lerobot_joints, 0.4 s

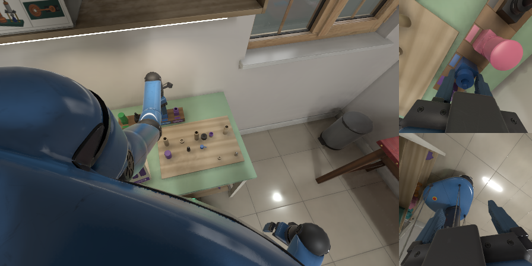R joints 7 -33 136 0 -103 -2, 230 -235 131, 0 0 -100, -8 -100 0, 94. L joints 36 34 55 0 -89 119, 523 540 100, 0 -1 -100, 41 91 -1, 44. Torso joints 731. Base. Head 30 59. Camera 89 34 891, 44 26 -86, 50 -87 0
{"right_j1.pos": 7.3, "right_j2.pos": -33.1, "right_j3.pos": 135.7, "right_j4.pos": -0.2, "right_j5.pos": -102.7, "right_j6.pos": -2.4, "right_grip.pos": 100, "left_j1.pos": 36.4, "left_j2.pos": 34.0, "left_j3.pos": 55.1, "left_j4.pos": 0.2, "left_j5.pos": -89.3, "left_j6.pos": 119.4, "left_grip.pos": 47, "t1.pos": 731.4, "forward.pos": 0.0, "left.pos": 0.0, "turn_left.pos": 0.0, "pan.pos": 30.1, "tilt.pos": 59.4}

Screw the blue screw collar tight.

{"right_j1.pos": 7.3, "right_j2.pos": -33.0, "right_j3.pos": 135.7, "right_j4.pos": -0.2, "right_j5.pos": -102.7, "right_j6.pos": -2.5, "right_grip.pos": 100, "left_j1.pos": 36.2, "left_j2.pos": 33.9, "left_j3.pos": 55.2, "left_j4.pos": -0.1, "left_j5.pos": -89.2, "left_j6.pos": 165.1, "left_grip.pos": 32, "t1.pos": 731.4, "forward.pos": 0.0, "left.pos": 0.0, "turn_left.pos": 0.0, "pan.pos": 30.0, "tilt.pos": 59.4}
